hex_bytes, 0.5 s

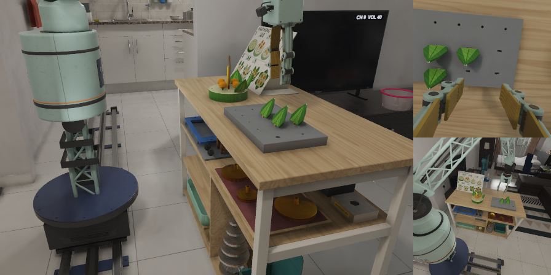R 244 219 1034, 6 100 4, -22 -3 98, 73. Camera 1119, 0 40 92, 100 0 0

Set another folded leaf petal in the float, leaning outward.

7CF2A191C7F282874295D
